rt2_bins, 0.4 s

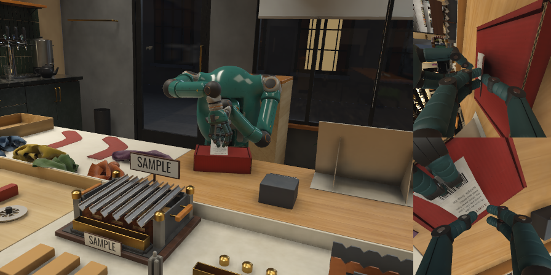R 639 -19 123, 11 21 -97, 46 85 24, 16, tips 0 -17 146, 12 16 147, -12 16 147. L 560 -30 118, 85 -5 -52, -52 -3 -85, 0, tips 0 6 145, 12 -7 146, -12 -7 146. Base. Camera 2037 7 530, -96 -6 -26, -8 100 4

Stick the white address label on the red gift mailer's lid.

0 128 128 123 128 128 128 224 128 128 128 128 128 128 128 128 128 128 127 128 128 128 128 254 128 128 128 128 128 128 128 128 128 128 128 128
